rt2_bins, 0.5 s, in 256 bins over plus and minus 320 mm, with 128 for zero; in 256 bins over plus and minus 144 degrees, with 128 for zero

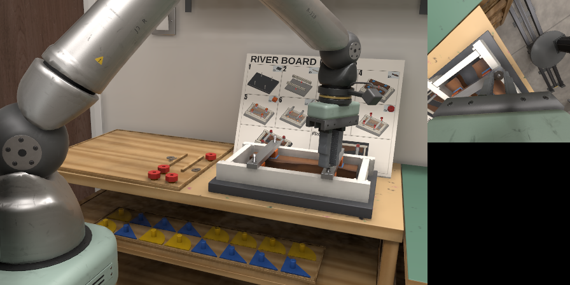R 454 -387 102, -3 1 -100, -86 51 3, 21. Base. Camera -430 -472 375, 90 35 -27, 36 -93 2

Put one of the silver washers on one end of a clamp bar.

0 128 128 124 128 128 128 228 128 128 128
